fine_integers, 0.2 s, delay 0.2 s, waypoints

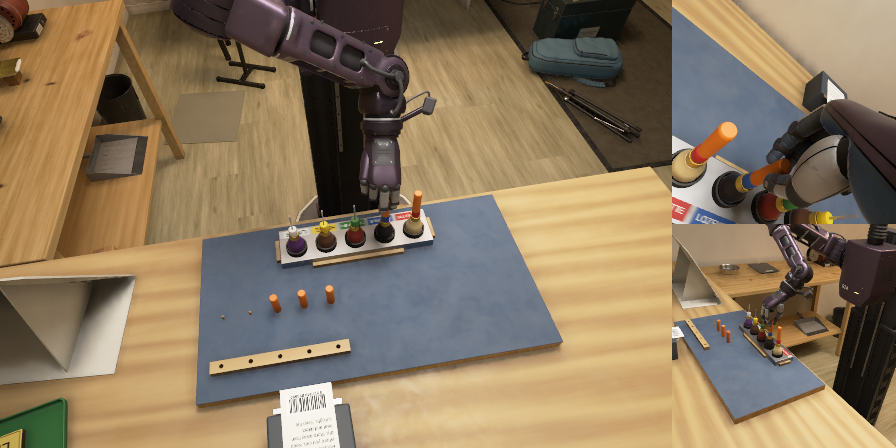R 463 -23 144, 1 -4 -100, 99 -16 2, 6, tips 12 29 104, 20 47 105, 5 47 105, -8 35 48, -18 35 44. Base. Camera 914 -144 719, -59 4 -81, 15 99 -6
46271,-2326,14399,23658,20128,-247,587,1249,2872,10405,2033,4716,10487,465,4722,10527,-818,3496,4820,-1820,3460,4384,0,0,0

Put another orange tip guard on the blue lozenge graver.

46332,-2346,14667,23658,20131,-242,1052,1257,2538,10417,2024,5050,10492,466,5037,10535,-822,3505,4797,-1771,3371,4378,-5,-14,-2
